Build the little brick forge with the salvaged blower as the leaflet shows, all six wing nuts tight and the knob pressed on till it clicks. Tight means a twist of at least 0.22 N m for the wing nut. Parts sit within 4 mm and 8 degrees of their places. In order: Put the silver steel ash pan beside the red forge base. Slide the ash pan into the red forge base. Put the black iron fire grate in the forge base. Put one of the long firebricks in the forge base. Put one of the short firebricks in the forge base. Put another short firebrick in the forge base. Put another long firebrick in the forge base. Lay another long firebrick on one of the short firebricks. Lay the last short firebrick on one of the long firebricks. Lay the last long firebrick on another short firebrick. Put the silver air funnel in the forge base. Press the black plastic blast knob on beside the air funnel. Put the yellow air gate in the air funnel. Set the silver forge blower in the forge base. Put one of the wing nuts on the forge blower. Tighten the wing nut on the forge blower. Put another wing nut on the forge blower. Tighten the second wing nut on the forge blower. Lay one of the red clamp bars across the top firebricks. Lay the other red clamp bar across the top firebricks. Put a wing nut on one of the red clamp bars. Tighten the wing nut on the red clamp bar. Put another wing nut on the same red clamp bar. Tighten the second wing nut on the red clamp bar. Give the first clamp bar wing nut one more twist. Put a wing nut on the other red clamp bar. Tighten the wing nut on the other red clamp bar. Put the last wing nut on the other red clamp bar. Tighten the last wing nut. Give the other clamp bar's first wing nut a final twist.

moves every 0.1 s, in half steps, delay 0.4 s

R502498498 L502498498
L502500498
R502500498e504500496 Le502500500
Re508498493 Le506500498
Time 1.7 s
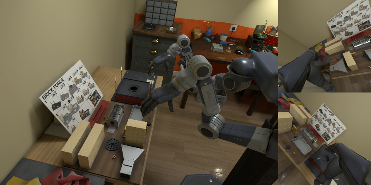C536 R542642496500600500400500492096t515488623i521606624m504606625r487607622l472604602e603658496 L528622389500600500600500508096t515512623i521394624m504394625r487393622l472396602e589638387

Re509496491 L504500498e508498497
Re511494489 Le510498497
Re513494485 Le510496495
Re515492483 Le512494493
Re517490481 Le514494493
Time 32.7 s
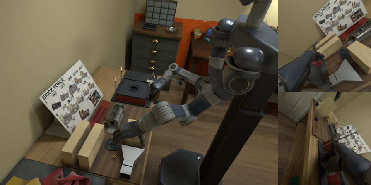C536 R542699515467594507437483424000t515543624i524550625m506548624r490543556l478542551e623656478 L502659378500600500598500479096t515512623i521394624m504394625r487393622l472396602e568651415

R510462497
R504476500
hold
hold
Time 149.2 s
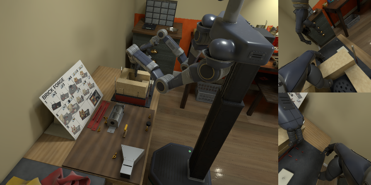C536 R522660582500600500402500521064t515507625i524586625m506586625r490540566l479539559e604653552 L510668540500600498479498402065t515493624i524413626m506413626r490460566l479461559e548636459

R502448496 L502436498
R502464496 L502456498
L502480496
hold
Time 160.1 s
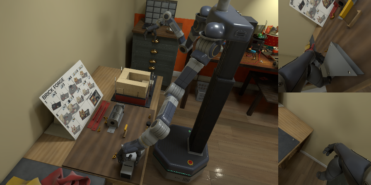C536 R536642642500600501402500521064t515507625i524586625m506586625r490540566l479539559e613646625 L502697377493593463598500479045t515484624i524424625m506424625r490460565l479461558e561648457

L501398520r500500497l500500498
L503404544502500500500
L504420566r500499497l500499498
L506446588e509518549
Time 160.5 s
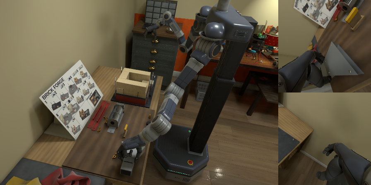C536 R535642642500600501402500521064t515507625i524586625m506586625r490540566l479539559e613646625 L502687377493593463598500480043t516482624i524424625m506424625r490460561l479461555e560648457

L507466600504500500500
L507476606
L507478606t504454481r500499499l500499499
L507480608504500500500
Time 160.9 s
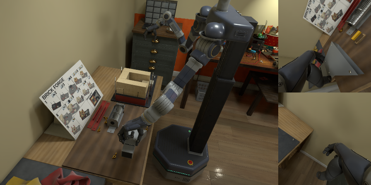C536 R536642642500600501402500521064t515507625i524586625m506586625r490540566l479539559e613646625 L503668388492593463598500480043t516482624i524424625m506424625r490459558l479460553e559648460

L505482606
L505482606r499499499l500499500
L507480606504500498500
L507480606
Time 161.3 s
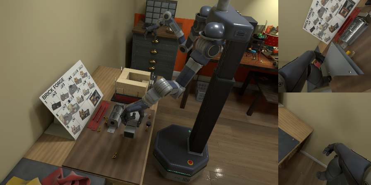C536 R536642642500600501402500521064t515507625i524586625m506586625r490540566l479539559e613646625 L504663411492593465598500480043t516482624i524424625m506424625r490459557l478459551e566654472

L507480604
L507480604504502500500
L505480604
L505482604504500500500
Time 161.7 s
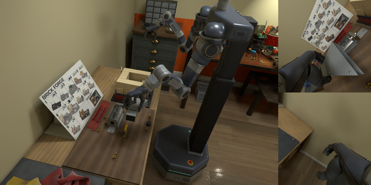C536 R536642642500600501402500521064t515507625i524586625m506586625r490540566l479539559e613646625 L505659435493594466598500480043t516482624i524424625m506424625r490458556l478458551e577658480

L507480604
L507480604
L505480604504500498500
L505480604
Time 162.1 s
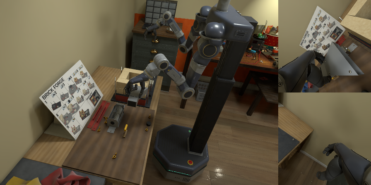C536 R536642642500600501402500521064t515507625i524586625m506586625r490540566l479539559e613646625 L506655458493594468598500479043t516482624i524424625m506424625r490458556l478458551e584660482

L507480604
L507480604504500500500e478490538
L507480604
L507478604
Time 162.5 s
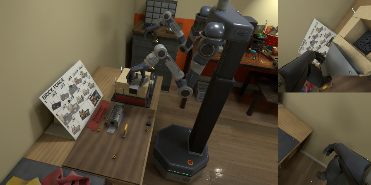C536 R536642642500600501402500521064t515507625i524586625m506586625r490540566l479539559e613646625 L507651482494595469598500480043t516482624i524424625m506424625r490458556l478458551e584660484

L505478602504500500500
L505480604
L507480604504502500500
L507480602
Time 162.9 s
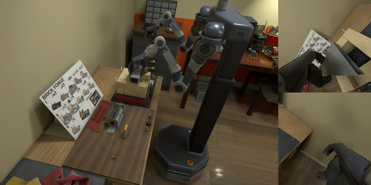C536 R536642642500600501402500521064t515507625i524586625m506586625r490540566l479539559e613646625 L508647505494595471598500480043t516482624i524424625m506424625r490458556l478458551e580657492

L507482602
L507488604504500500500
L507498602
L506520596
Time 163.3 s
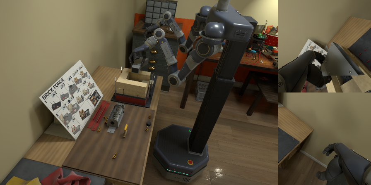C536 R536642642500600500402500521064t515507625i524586625m506586625r490540566l479539559e613646625 L508642529494596472598500479043t516482624i524424625m506424625r490458556l478458551e574653502

L506542588504500500500
L505566570
L503584550
L502598528
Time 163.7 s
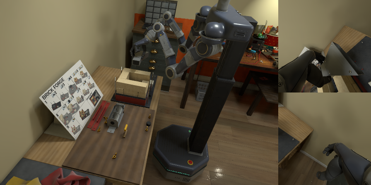C536 R536642642500600500402500521064t515507625i524586625m506586625r490540566l479539559e613646625 L509642552494596473598500479043t516482624i524424625m506424625r490458556l478458551e571646513

L501604512
L502606502
L502604498
L502590496
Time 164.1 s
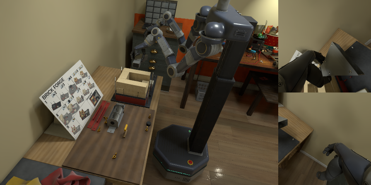C536 R536642642500600500402500521064t515507625i524586625m506586625r490540566l479539559e613646625 L510658567495596474598500480043t516482624i524424625m506424625r490458556l478458551e573645516

L502568496
L502536496
L502510496
hold
